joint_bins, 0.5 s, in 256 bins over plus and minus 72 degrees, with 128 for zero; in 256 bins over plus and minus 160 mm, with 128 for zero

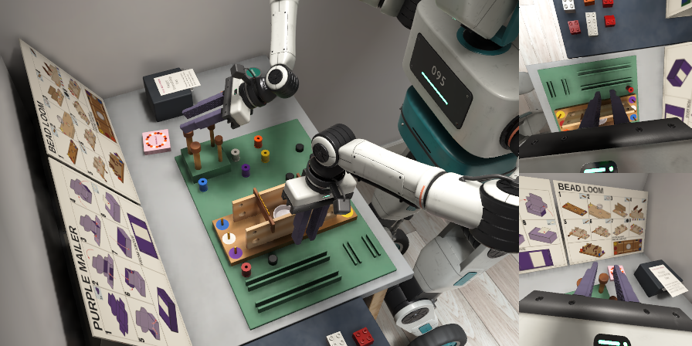R joints 105 40 -125 113 -151 77 -67, 616 -266 156, 81 -31 -50, -35 -94 1, 37. L joints 118 30 -117 105 -78 71 -17, 472 129 157, 15 1 -99, 99 8 15, 22. Torso joints 324. Base. Camera 758 681 1114, -20 -60 -78, -95 32 0

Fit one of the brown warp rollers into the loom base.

120 126 126 124 120 128 135 74 128 128 128 128 128 128 128 44 128 128 128 128
